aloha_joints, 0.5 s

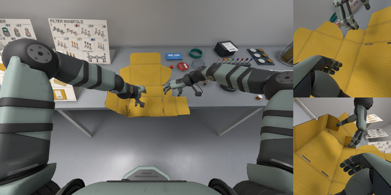R joints 104 34 44 78 11 -38 -105, 556 -149 886, 2 9 -100, 15 98 10, 66, tips 13 0 104, 18 78 105, 3 79 105, -11 79 102. L joints 117 10 35 104 18 18 -30, 527 33 884, 2 0 -100, -88 47 -2, 81, tips 13 10 103, 18 -89 104, 4 -90 105, -11 -90 102. Torso joints 743. Base. Head 0 55. Camera 128 -3 1465, 57 0 -82, 0 -100 0
[2.049, 0.166, 0.614, 1.817, 0.317, 0.310, -0.523, 1.00, 0.013, 0.010, 0.103, 0.018, -0.089, 0.104, 0.004, -0.090, 0.105, -0.011, -0.090, 0.102, 1.813, 0.599, 0.771, 1.358, 0.192, -0.660, -1.830, 0.82, 0.013, 0.000, 0.104, 0.018, 0.078, 0.105, 0.003, 0.079, 0.105, -0.011, 0.079, 0.102, 0.743, 0.000, 0.000, 0.000, 0.000, 0.960]

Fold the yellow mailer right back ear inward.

[1.826, 0.112, 0.576, 1.669, 0.247, 0.399, -0.585, 1.00, 0.013, 0.011, 0.103, 0.018, -0.089, 0.104, 0.003, -0.090, 0.105, -0.010, -0.090, 0.102, 1.742, 0.741, 0.701, 1.180, 0.097, -0.838, -1.907, 0.82, 0.012, 0.001, 0.104, 0.018, 0.078, 0.105, 0.004, 0.078, 0.105, -0.011, 0.079, 0.102, 0.745, 0.000, 0.000, 0.000, 0.000, 0.958]
